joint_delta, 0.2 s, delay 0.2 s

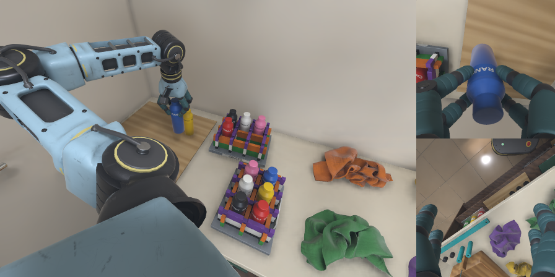R joints -8 127 23 119 -52 83 127, 378 -284 1230, 0 0 -100, 0 100 0, 112, tips 19 -66 131, 19 66 131, -19 66 131, -19 -66 131. L joints 69 127 -72 114 -88 81 130, 243 600 1129, 4 18 -98, -77 64 9, 24, tips 19 19 130, 19 -21 130, -19 -20 131, -19 20 131. Torso joints 818. Base. Head 62 45. Camera 90 73 1520, 33 62 -71, 88 -47 0

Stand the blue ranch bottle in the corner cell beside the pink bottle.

R500499499501499499500500 L484319605462471582522485t499487495i500520492m500522491r500478491 T501 B500500500
